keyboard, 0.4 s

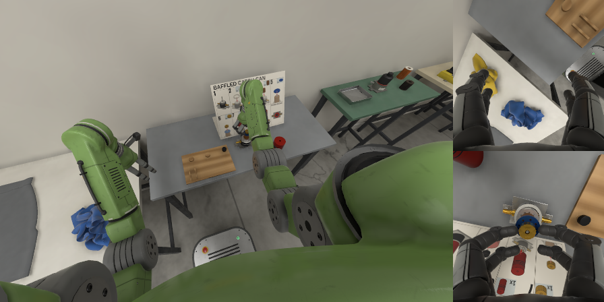R 101 651 543, 0 100 0, -84 0 -54, 29, tips 18 -23 131, 18 23 130, -18 22 131, -18 -22 130. L -359 547 289, -10 97 24, 81 22 -54, 126, tips 18 74 147, 18 -74 147, -18 -74 147, -18 74 147. Base. Head -17 57. Camera 743, 0 84 54, 100 0 0

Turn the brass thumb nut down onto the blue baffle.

R> a6 s14 q51 x1
